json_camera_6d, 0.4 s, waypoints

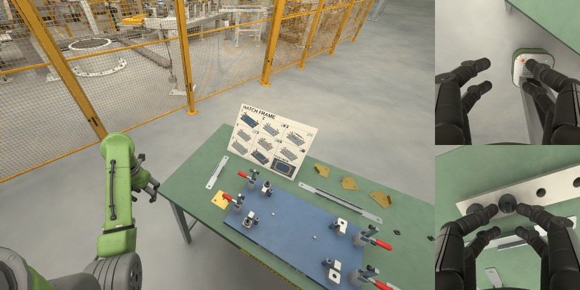R 678 561 521, 0 71 70, -67 -52 53, 23, tips 19 -19 146, 18 19 147, -18 18 146, -18 -19 147. L -272 186 662, 0 71 70, 100 4 -5, 46, tips 18 31 147, 18 -31 147, -18 -31 147, -18 31 147. Base. Camera 1678, 0 -71 -70
{"right": {"position": [0.678, 0.561, 0.521], "rotation": [-0.745, 0.468, -0.475, -0.667, -0.523, 0.531], "gripper": 0.023, "thumb": [0.019, -0.019, 0.146], "index": [0.018, 0.019, 0.147], "middle": [-0.018, 0.018, 0.146], "ring": [-0.018, -0.019, 0.147]}, "left": {"position": [-0.272, 0.186, 0.662], "rotation": [0.064, -0.699, 0.712, 0.998, 0.045, -0.045], "gripper": 0.046, "thumb": [0.018, 0.031, 0.147], "index": [0.018, -0.031, 0.147], "middle": [-0.018, -0.031, 0.147], "ring": [-0.018, 0.031, 0.147]}, "base": [0.000, 0.000, 0.000]}

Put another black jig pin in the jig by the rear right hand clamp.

{"right": {"position": [0.677, 0.563, 0.523], "rotation": [-0.745, 0.469, -0.475, -0.667, -0.522, 0.531], "gripper": 0.016, "thumb": [0.019, -0.015, 0.147], "index": [0.018, 0.014, 0.147], "middle": [-0.018, 0.014, 0.147], "ring": [-0.018, -0.013, 0.147]}, "left": {"position": [-0.272, 0.186, 0.662], "rotation": [0.064, -0.700, 0.712, 0.998, 0.044, -0.045], "gripper": 0.046, "thumb": [0.018, 0.031, 0.147], "index": [0.018, -0.031, 0.147], "middle": [-0.018, -0.031, 0.147], "ring": [-0.018, 0.031, 0.147]}, "base": [0.000, 0.000, 0.000]}
